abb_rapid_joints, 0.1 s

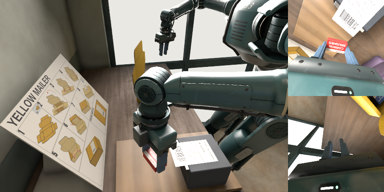R joints 101 54 -109 112 -94 79 -80, 441 -248 953, 9 -7 -99, 67 75 1, 24. L joints 89 89 -98 102 -92 81 -123, 367 493 925, 0 0 -100, -70 72 0, 57. Torso joints 410. Base. Camera 314 782 1296, 20 -82 -53, -97 -22 -3
T_ROB_R: MoveAbsJ [101.4,54.1,-108.8,112.1,-93.8,79.1,-80.4], vmax, fine, tool0;
T_ROB_R: g_MoveTo 24.0;
T_ROB_L: MoveAbsJ [88.9,89.4,-98.3,102.3,-92.3,80.6,-122.6], vmax, fine, tool0;
T_ROB_L: g_MoveTo 56.7;
Set_torso [410.1];
Set_base [0.0,0.0,0.0];

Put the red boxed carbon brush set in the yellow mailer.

T_ROB_R: MoveAbsJ [100.8,54.0,-109.1,111.9,-94.3,78.6,-80.3], vmax, fine, tool0;
T_ROB_L: MoveAbsJ [90.2,87.2,-96.2,106.4,-92.0,84.1,-112.9], vmax, fine, tool0;
T_ROB_L: g_MoveTo 52.2;
Set_torso [414.7];
